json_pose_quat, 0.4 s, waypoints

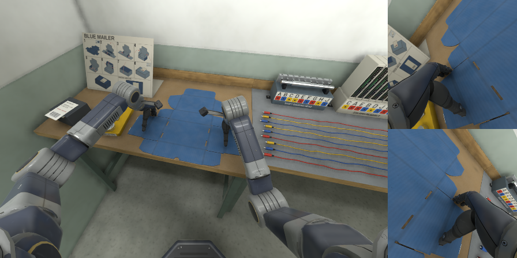R 559 -145 871, -14 -5 -99, 97 -22 -12, 96, tips 15 -12 123, 21 106 124, 5 108 125, -13 107 122, -28 104 102. L 642 212 871, -10 12 -99, -97 22 13, 96, tips 15 12 123, 21 -107 124, 5 -107 125, -13 -107 122, -28 -104 102. Base. Head 0 48. Camera 113 1 1406, 67 0 -75, 0 -100 0
{"right": {"position": [0.559, -0.145, 0.871], "rotation": [0.022, -0.779, -0.623, 0.072], "gripper": 0.096, "thumb": [0.015, -0.012, 0.123], "index": [0.021, 0.106, 0.124], "middle": [0.005, 0.108, 0.125], "ring": [-0.013, 0.107, 0.122], "little": [-0.028, 0.104, 0.102]}, "left": {"position": [0.642, 0.212, 0.871], "rotation": [0.002, 0.621, -0.779, -0.079], "gripper": 0.096, "thumb": [0.015, 0.012, 0.123], "index": [0.021, -0.107, 0.124], "middle": [0.005, -0.107, 0.125], "ring": [-0.013, -0.107, 0.122], "little": [-0.028, -0.104, 0.102]}, "base": [0.000, 0.000, 0.000], "head": [-0.001, 0.839]}

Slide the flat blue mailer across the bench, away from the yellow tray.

{"right": {"position": [0.493, -0.150, 0.870], "rotation": [0.027, -0.777, -0.625, 0.079], "middle": [0.004, 0.103, 0.126]}, "left": {"position": [0.575, 0.208, 0.870], "rotation": [0.009, 0.622, -0.779, -0.082], "index": [0.021, -0.106, 0.124], "middle": [0.004, -0.104, 0.125]}, "head": [-0.001, 0.836]}
